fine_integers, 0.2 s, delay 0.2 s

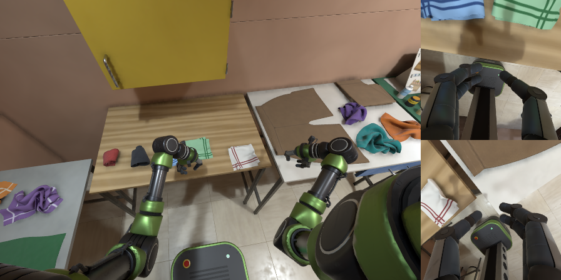R 450 -458 910, 21 -1 -98, -54 -84 -11, 30, tips 0 -24 145, 12 23 147, -12 23 147. L 500 26 873, 0 0 -100, 8 -100 0, 30, tips 0 24 145, 12 -23 146, -12 -23 147. Base. Head -9 54. Camera 104 -11 1654, 57 -9 -81, -15 -99 0
44965,-45781,91032,-29430,8786,-3189,2981,0,-2421,14543,1152,2284,14652,-1151,2257,14667,49986,2578,87344,-31371,-1303,30,2964,0,2378,14529,1152,-2302,14637,-1152,-2290,14656,0,0,0,-1516,9509

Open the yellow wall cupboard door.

44996,-45779,91025,-29425,8784,-3174,3010,0,-2420,14601,1152,2319,14662,-1152,2273,14675,50011,2578,87338,-31361,-1301,38,2997,0,2397,14532,1151,-2342,14629,-1151,-2343,14646,-8280,4117,18,-1517,9495
